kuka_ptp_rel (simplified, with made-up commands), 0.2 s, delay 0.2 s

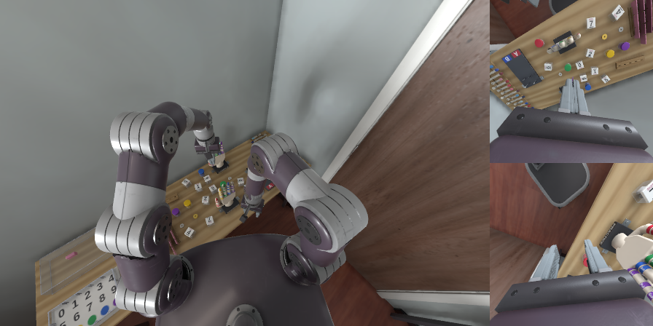R joints -22 14 63 97 2 6 45, 305 -89 162, 0 0 -100, 42 91 0, 49. L joints -16 29 12 86 1 52 10, 489 65 368, 0 -2 -100, 10 100 -2, 1. Torso joints 852. Base. Camera 17 -11 940, 60 -9 -79, -15 -99 0

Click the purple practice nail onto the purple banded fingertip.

R: PTP_REL {A1 -0.07, A2 -0.03, A3 0.00, A4 0.05, A5 -0.09, A6 -0.03, A7 0.16}
L: PTP_REL {A1 -3.78, A2 1.64, A3 2.29, A4 0.81, A5 0.72, A6 -4.37, A7 -14.36}
L: GRIP(0.0)
